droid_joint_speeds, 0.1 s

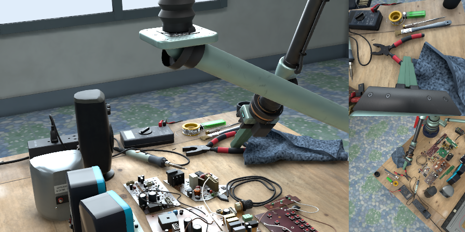R joints -9 44 111 -15 -164, 525 81 19, 63 10 -77, -6 -98 -17, 0. Camera -467 657 524, 86 -36 -35, -40 -91 -4

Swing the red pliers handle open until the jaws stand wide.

[0.01, -0.20, 0.06, 0.14, -0.01, 1.00]
